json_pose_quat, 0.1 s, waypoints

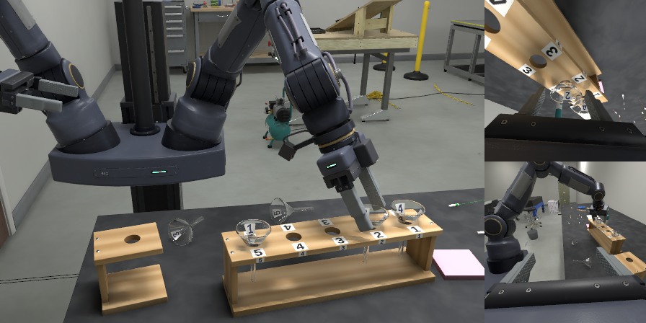R 380 -79 266, -3 97 -23, 100 4 2, 110. L 614 455 127, 28 42 -86, -83 55 0, 70. Camera 1222 210 485, -92 6 -40, 6 100 -1
{"right": {"position": [0.380, -0.079, 0.266], "rotation": [0.441, -0.539, -0.570, -0.437], "gripper": 0.110}, "left": {"position": [0.614, 0.455, 0.127], "rotation": [0.230, -0.458, 0.850, 0.124], "gripper": 0.070}}

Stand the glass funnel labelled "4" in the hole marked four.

{"right": {"position": [0.379, -0.079, 0.266], "rotation": [0.440, -0.539, -0.570, -0.437]}, "left": {"position": [0.614, 0.457, 0.151], "rotation": [0.227, -0.461, 0.849, 0.125]}}
